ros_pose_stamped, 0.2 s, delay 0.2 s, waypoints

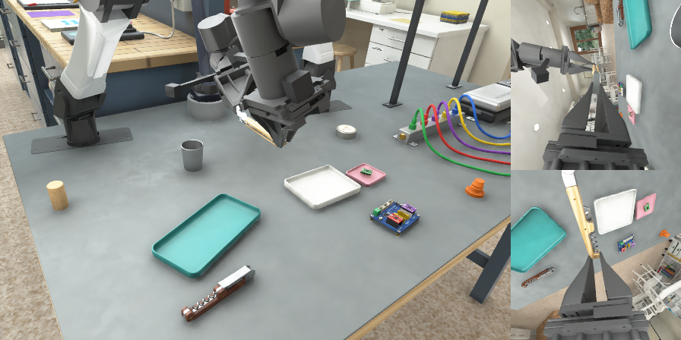R 425 -22 136, 12 37 -92, -19 92 34, 14. L 280 -38 132, 100 -2 -8, -7 33 -94, 11. Camera 849 -274 383, -76 38 -53, 42 91 5
right_pose: {position: {x: 0.4249, y: -0.0217, z: 0.1361}, orientation: {x: -0.081, y: 0.977, z: 0.182, w: 0.076}}
right_gripper: {position: 0.0138}
left_pose: {position: {x: 0.2801, y: -0.0382, z: 0.1325}, orientation: {x: -0.420, y: 0.602, z: -0.399, w: 0.550}}
left_gripper: {position: 0.0108}

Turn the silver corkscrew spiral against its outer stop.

right_pose: {position: {x: 0.4248, y: -0.0211, z: 0.1363}, orientation: {x: -0.076, y: 0.977, z: 0.182, w: 0.075}}
right_gripper: {position: 0.0031}
left_pose: {position: {x: 0.2800, y: -0.0385, z: 0.1324}, orientation: {x: -0.419, y: 0.603, z: -0.400, w: 0.548}}
left_gripper: {position: 0.0418}
